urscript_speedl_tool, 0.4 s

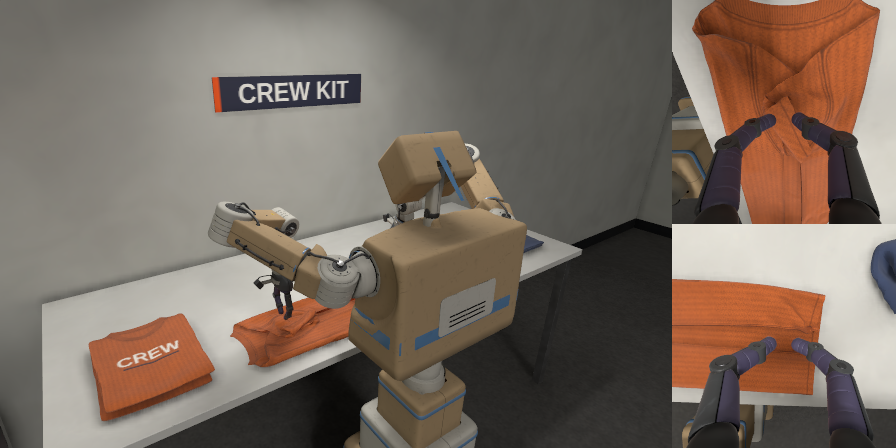R 204 683 1378, -17 95 26, 83 0 55, 17, tips 0 -17 146, 0 17 146. L -159 748 1109, 0 100 0, -55 0 84, 18, tips 0 17 147, 0 -17 147. Base. Camera 1633, 0 37 93, 100 -1 0

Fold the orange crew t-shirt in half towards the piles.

speedl(in_tool([0.000, 0.000, 0.000, 0.00, 0.00, 0.00]), a=5) # right
rq_move(220) # right
set_thumb([0.000, 0.000, 0.000]) # right
set_index([0.000, 0.000, 0.000]) # right
speedl(in_tool([-0.001, 0.009, -0.030, 0.00, 0.00, 0.00]), a=5) # left
rq_move(219) # left
set_thumb([0.000, 0.000, 0.000]) # left
set_index([0.000, 0.000, 0.000]) # left
set_base([0.000, 0.000, 0.000])
